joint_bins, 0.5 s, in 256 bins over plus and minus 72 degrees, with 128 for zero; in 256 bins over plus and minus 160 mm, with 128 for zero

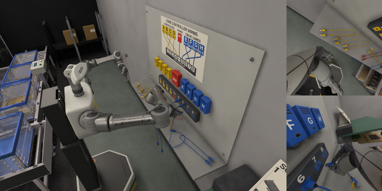R joints 86 45 -83 103 -140 112 1, 683 -194 936, 78 -6 -63, -6 -100 2, 0, tips 17 43 134, 18 67 136, 7 49 68, -11 47 60. L joints 10 86 -5 92 -61 89 -109, 463 408 989, -24 -89 -38, -37 -28 89, 104, tips 9 10 133, 25 -112 135, 6 -113 135, -11 -113 131. Torso joints 632. Base. Camera 160 -1030 1856, 24 76 -60, 93 -37 -10

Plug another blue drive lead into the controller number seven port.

132 125 122 118 132 121 129 0 126 126 130 128 130 130 128 128 128 128 128 128 128 128 128 128 128 128 128 255 128 128 128 128 128 128 128 128 128 128 128 128 129 128 128 128
